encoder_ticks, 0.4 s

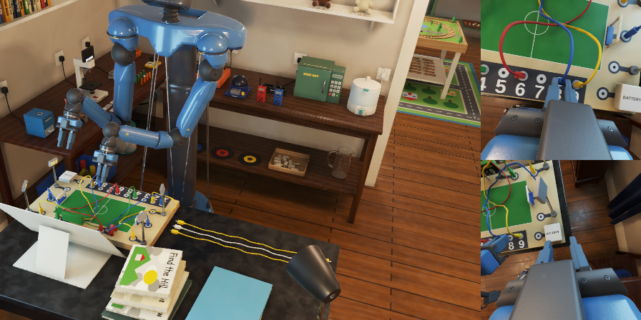R joints 25 1 140 14 -110 -17, 447 -331 173, 54 0 -84, 0 -100 0, 35. L joints -49 19 95 -23 -91 44, 498 -131 73, 53 0 -85, -1 -100 0, 12. Torso joints 597. Base. Camera 1937 829 1306, -81 -19 -55, -28 96 8
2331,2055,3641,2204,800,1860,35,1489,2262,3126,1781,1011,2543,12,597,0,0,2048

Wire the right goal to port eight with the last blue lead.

2332,2057,3637,2205,801,1859,35,1490,2258,3098,1782,1040,2555,0,597,0,0,2048
